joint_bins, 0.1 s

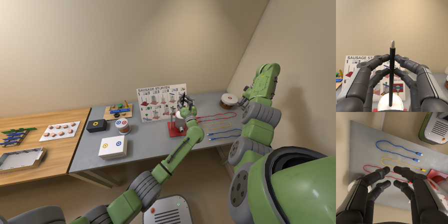R joints 42 57 28 19 132 131 -19, 541 -613 280, 0 0 -100, -32 95 0, 6, tips 18 -11 146, 18 11 147, -18 11 146, -18 -11 146. L joints -55 7 46 48 81 62 -29, 612 -213 349, 100 -5 1, -5 -100 1, 7, tips 18 12 146, 18 -11 147, -18 -11 147, -18 12 146. Torso joints 838. Base. Camera 112 -19 823, 65 -12 -75, -18 -98 0

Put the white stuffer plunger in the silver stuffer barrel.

128 128 128 128 128 128 128 13 128 128 128 128 128 128 128 128 128 128 128 128 128 130 121 125 122 127 138 0 128 128 128 128 128 128 128 128 128 128 128 128 128 128 128 128
